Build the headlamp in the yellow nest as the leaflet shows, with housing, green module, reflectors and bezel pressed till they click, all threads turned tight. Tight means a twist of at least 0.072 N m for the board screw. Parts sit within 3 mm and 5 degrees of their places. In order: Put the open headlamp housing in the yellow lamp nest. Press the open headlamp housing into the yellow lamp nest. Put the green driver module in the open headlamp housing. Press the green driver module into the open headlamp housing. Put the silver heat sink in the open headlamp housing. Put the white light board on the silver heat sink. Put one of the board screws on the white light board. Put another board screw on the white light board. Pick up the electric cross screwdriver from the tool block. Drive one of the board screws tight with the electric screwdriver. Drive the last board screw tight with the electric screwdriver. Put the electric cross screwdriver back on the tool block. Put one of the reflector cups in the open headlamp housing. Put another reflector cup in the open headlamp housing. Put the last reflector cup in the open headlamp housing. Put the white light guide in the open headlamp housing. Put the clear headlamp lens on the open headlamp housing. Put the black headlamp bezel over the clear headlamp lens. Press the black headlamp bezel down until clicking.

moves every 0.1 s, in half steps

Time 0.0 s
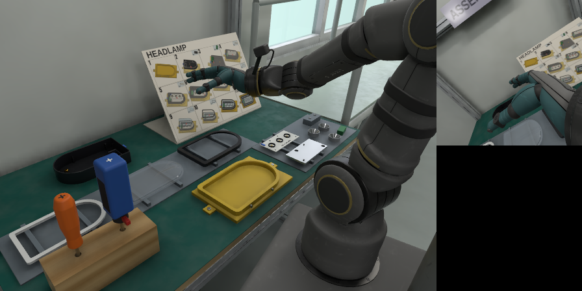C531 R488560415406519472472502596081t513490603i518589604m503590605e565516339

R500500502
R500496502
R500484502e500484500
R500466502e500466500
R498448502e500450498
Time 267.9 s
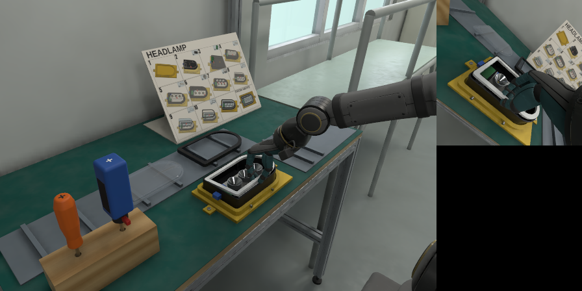C531 R524614401494599492427501569004t512531604i520548605m505548605e606540344

hold
hold
R500502502498500500500t501511497i499494498m500494498
Rt500504499i500498499m500498499
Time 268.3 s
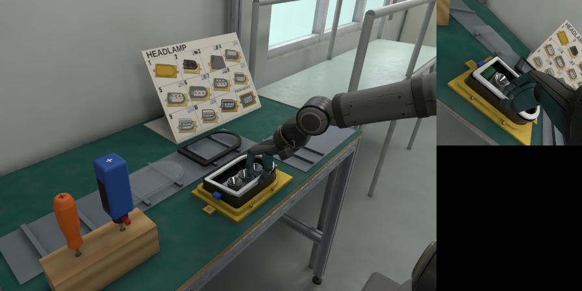C531 R524614401494599491427502569005t512531604i520548605m506548605e606540345

Rt500499500i500501500m500501500
Rt500499500i500501500
Rt500498500i500502500m500502500
Rt500498500i500502500m500502500
Rt500494500i500505500m500505500
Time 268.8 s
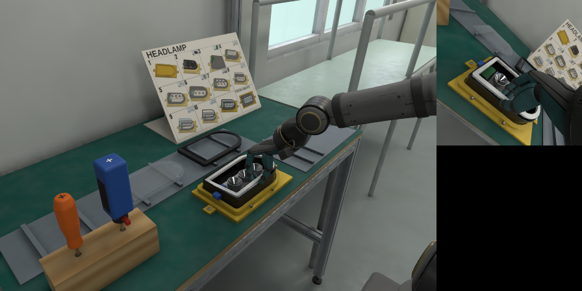C531 R524614401494599491427502569009t513529604i520551605m506551605e606540345

Rt500493500
Rt500493500i500504500
Rt500497500m500502500
R500498500
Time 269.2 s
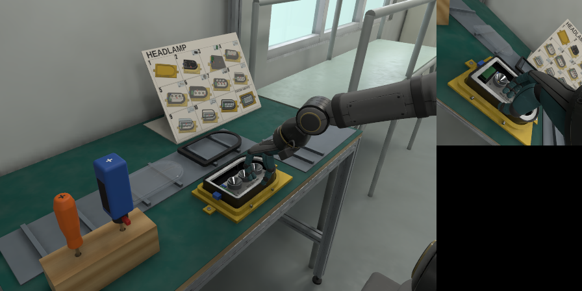C531 R524614401494599491427502569020t513522604i520555605m506555605e606540345

R500486500t500501500
R500474500
R500464502
R500464502
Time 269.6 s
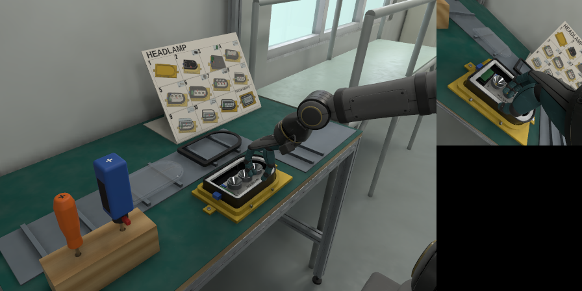C531 R524611401494599491427502569020t513523604i520555605m506555605e607540344

R500474500
hold
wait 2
R498500502
hold
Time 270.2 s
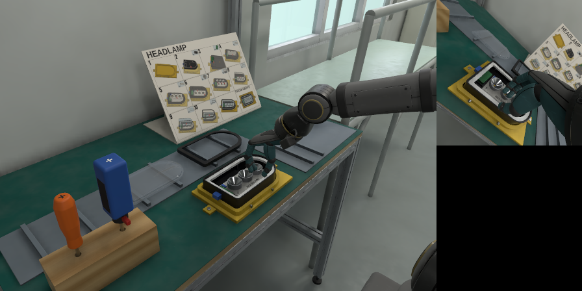C531 R524608401494599491427502569020t513523604i521555605m506555605e607540343

hold
hold
R484506517505500497500t500494500i499506500m500506500
R467512532509500494500t500488500i499512500m500512500
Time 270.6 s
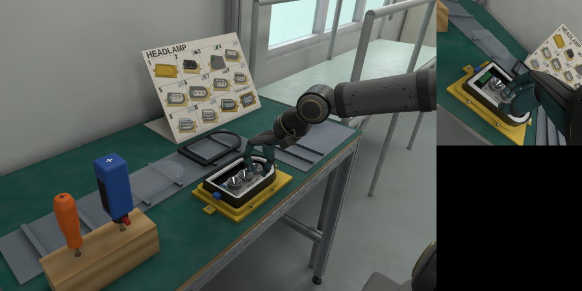C531 R524608402495599491427502569022t513522604i520556605m506556605e607540344

R457518545514500490500t500484500i500516500m500516500
R457518545514500490500t500482500i500518500m500518500
R467518534511502494500t500481500i500517500m500518500
R477518524509500496500t500482499i500515500m500518500
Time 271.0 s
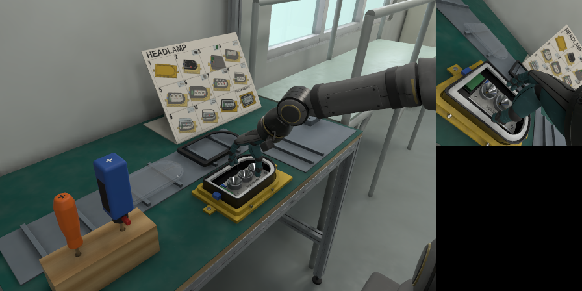C531 R517611409500600498428501569069t512499605i520580606m506580606e597539348

R487514514t500487499
Ri500506499
Ri500503499
hold
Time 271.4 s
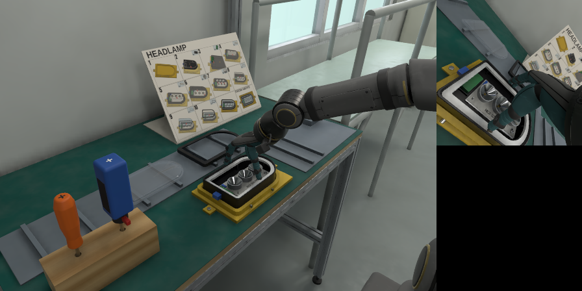C531 R516613410500600500427500569081t513490603i520588605m506589605e595539349

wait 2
R500500500
R500504500
R500508500
R500510500
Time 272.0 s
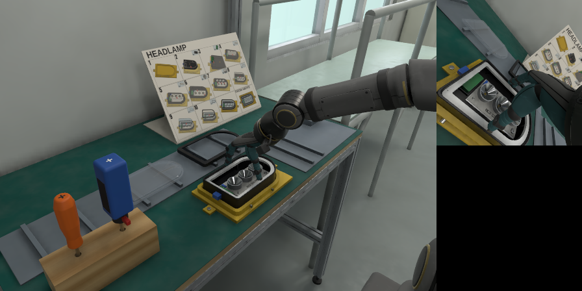C531 R516613410500600500427500569081t512489603i520587605m506589605e594539349

R500510500
R500510500
R500510500
R500512502
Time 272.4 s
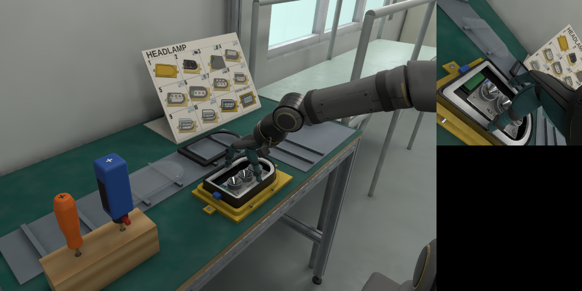C531 R516615410500600500427500569081t512489603i520587605m506589605e594539349

R500500502
hold
Ri500503499m500503500
Rt501501500
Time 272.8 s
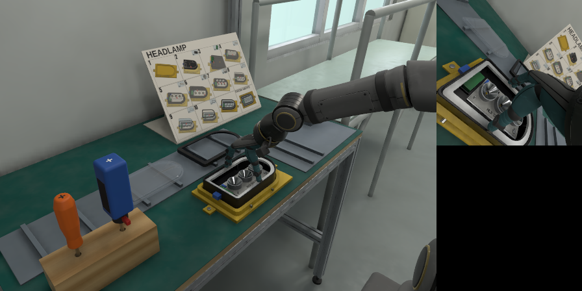C531 R516615410500600500427500569081t512489603i520587605m506588606e594539350

Ri500502499m499503499
Ri500502499
hold
R500502500
Rt500501500i500502499
R500502500500498500500m500503500
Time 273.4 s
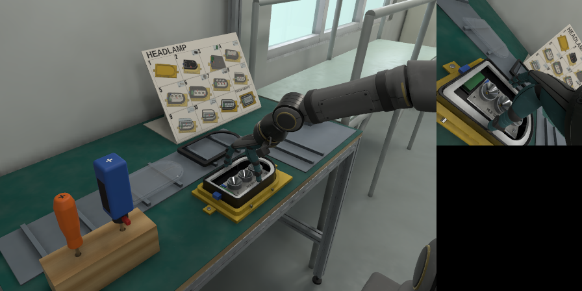C531 R516615410500600500427500569081t513490603i520589604m505590605e594539349

Rt501502500i500502499
R498502500
R498502500500498500500t500503501i500500501
Rt500504501
Rt500505502
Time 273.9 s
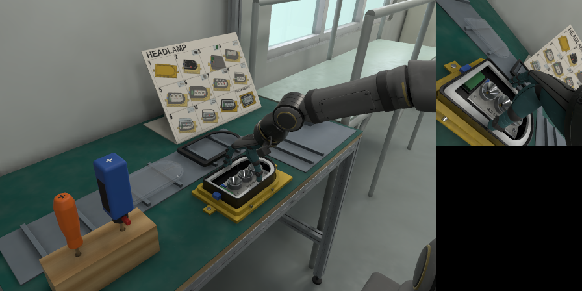C531 R516614410501600500427500568081t513490603i520590604m505590605e594539350

Rt500505501m501502500
hold
Rt500504500
Rt500503500m501501499
Rt500499500m501501499
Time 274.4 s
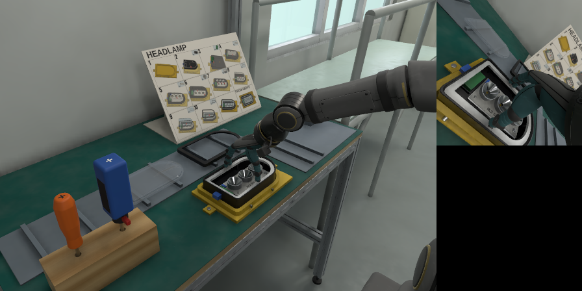C531 R516614410501600500426500568081t513494603i520590604m505590606e595539350

Rt499496500
R498494500t499496500
R498480500
R500468500m501501500
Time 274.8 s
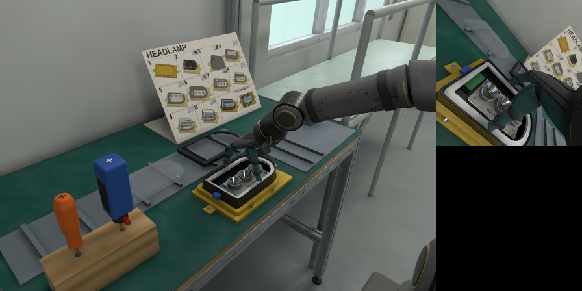C531 R516613410500600500426500568081t513490603i520590604m506591605e595539349

R500462500t500499500m500499500
R502470500
R500480500
hold
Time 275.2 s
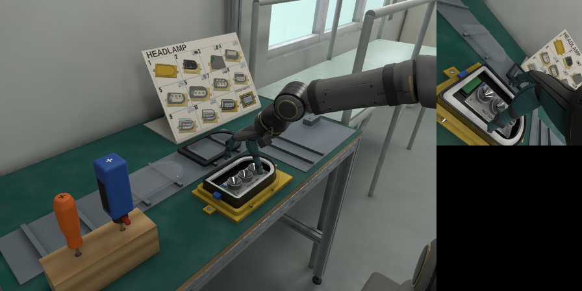C531 R516609410500600500426500568081t513489603i520590604m506590605e596538348

hold
R500500502
hold
R500502502
R500512502498500502500
R500520502498502502500
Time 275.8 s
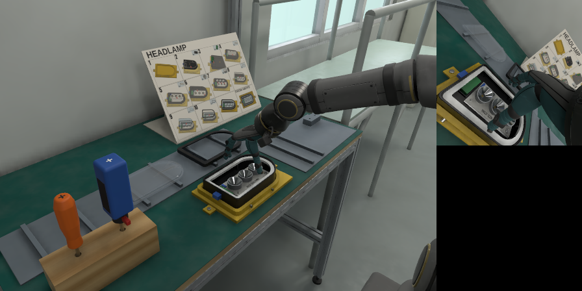C531 R516609410500600500426500568081t513489603i520590604m506590605e596538348

R502524502
R500522502
hold
hold
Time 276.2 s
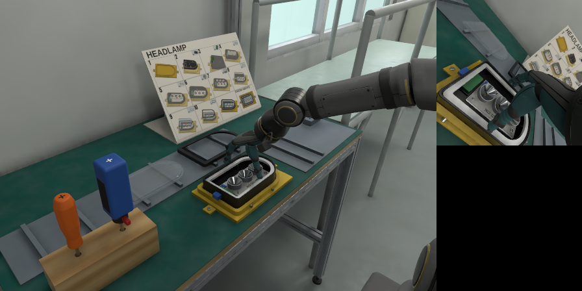C531 R516612410500600499427500568081t513489603i520590604m506590605e595539349

hold
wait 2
R502504500
R502506500
R500510500
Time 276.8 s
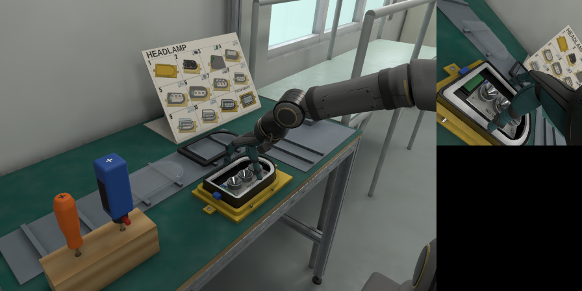C531 R516613410500600499427500568081t513489603i520590604m506590605e595539349

R500510502
R500510502
R500510500
R498510500
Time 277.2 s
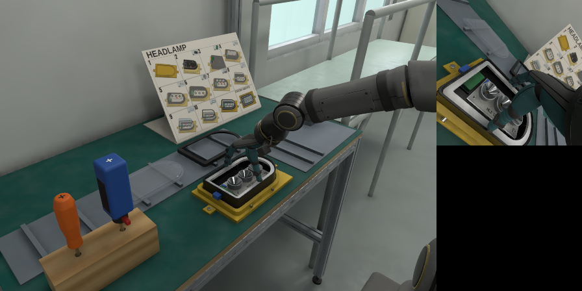C531 R516615410500600499427500568081t513489603i520590604m506590605e595539350

R498512500m499500501
R500500500
hold
Ri501499500m500501500
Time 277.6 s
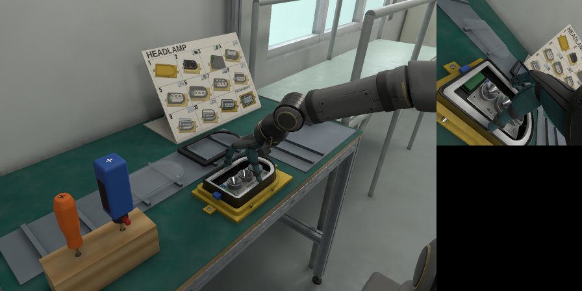C531 R516615410499600499427500568081t512489603i520590604m505589606e595539350

Rt501500500
hold
Rm500501500
hold
Ri500498501
R498502500502500500500
Rm500501499
